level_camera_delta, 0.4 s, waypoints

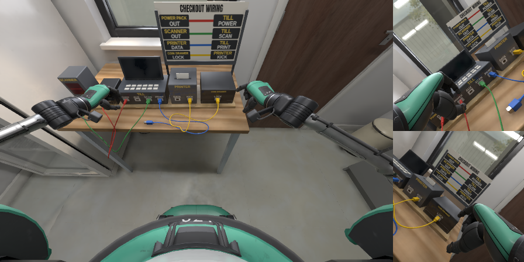R 183 355 402, -14 86 48, -25 -50 83, 51, tips 14 5 126, 18 92 127, 5 48 102, -11 49 105, -23 56 103. L -330 383 422, 13 86 49, -21 50 -84, 13, tips 15 -27 124, 15 -67 125, 6 -43 74, -10 -41 66, -21 -39 59. Base. Head 0 49. Camera 1305, 0 82 58, 100 0 0

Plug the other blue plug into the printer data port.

R500500500500500500520t500484497i497513496m502495472r502491465l501484458 Lt500500500i499501500m500499500r500500500l500500499 B500500500 E499500
